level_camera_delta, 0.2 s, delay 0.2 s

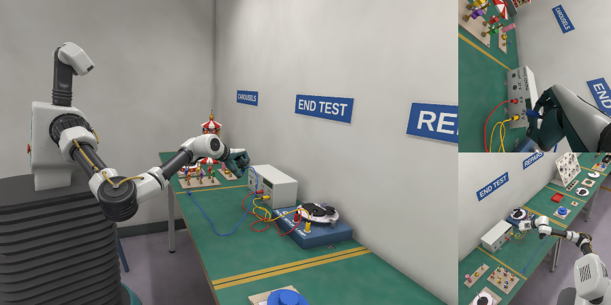R 66 333 974, 59 81 6, 28 -27 92, 2, tips 18 34 106, 18 57 108, 7 45 63, -10 43 56, -22 42 51. Base. Camera 1281, 1 25 97, 100 -3 0

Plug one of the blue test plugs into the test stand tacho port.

R546500462485480471498t500501499i501497498m500500501r500500501l501500501 B500500500
